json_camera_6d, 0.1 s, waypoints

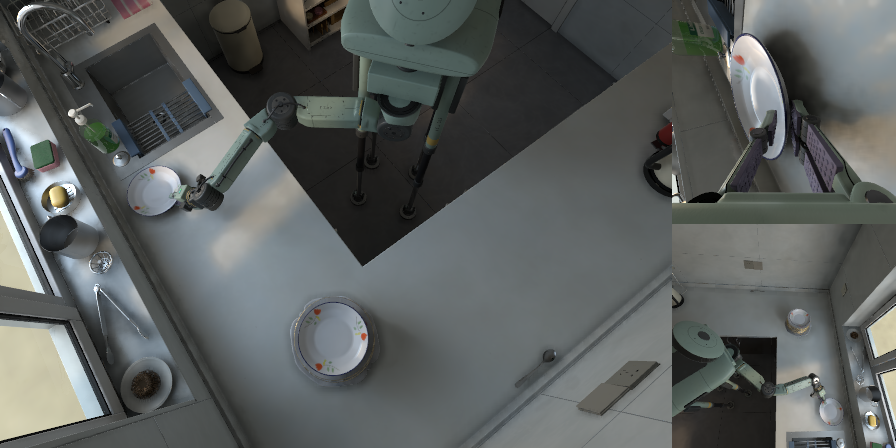R -573 -94 1354, -71 -4 70, 62 44 65, 18. Base. Camera 2053, -5 -32 -95
{"arm": {"position": [-0.573, -0.094, 1.354], "rotation": [0.332, -0.898, 0.290, 0.620, 0.439, 0.650], "gripper": 0.018}, "base": [0.000, 0.000, 0.000]}

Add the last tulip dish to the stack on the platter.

{"arm": {"position": [-0.574, -0.094, 1.354], "rotation": [0.330, -0.898, 0.291, 0.619, 0.439, 0.651], "gripper": 0.000}, "base": [0.001, 0.000, 0.000]}
